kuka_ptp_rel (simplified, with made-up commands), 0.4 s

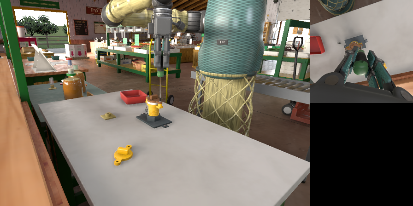R joints 91 40 94 104 -88 -95 -58, 732 -111 248, 0 0 -100, 84 54 0, 28. Torso joints 700. Camera 1374 209 331, -84 -45 -32, -48 88 2

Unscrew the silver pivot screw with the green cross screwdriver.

PTP_REL {A1 -1.04, A2 0.03, A3 0.99, A4 0.22, A5 -0.62, A6 -0.56, A7 -44.67}
GRIP(15.1)
SET_torso({t1 3.6})
